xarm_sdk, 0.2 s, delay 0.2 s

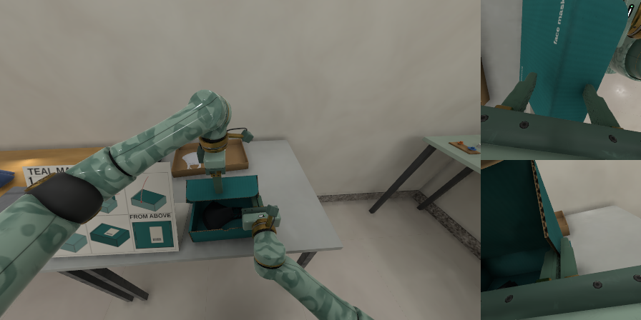R 506 -143 881, 99 -11 -6, -11 -99 1, 2. L 501 -25 988, 0 -1 -100, -99 14 0, 70. Base. Head -12 40. Camera 168 -18 1337, 75 -16 -64, -21 -98 0
right.set_servo_cartesian([505.7, -143.1, 880.9, 171.8, -86.2, 1.7])
right.set_gripper_position(18)
left.set_servo_cartesian([501.2, -24.6, 988.3, -179.8, -0.3, -98.0])
left.set_gripper_position(537)
base.move(0.0, 0.0, 0.0)
head.move(-12.0, 40.0)

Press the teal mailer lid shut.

right.set_servo_cartesian([506.4, -143.6, 881.0, 176.3, -85.5, -3.0])
right.set_gripper_position(3)
left.set_servo_cartesian([508.5, -26.2, 963.9, -178.0, -0.5, -98.0])
left.set_gripper_position(541)
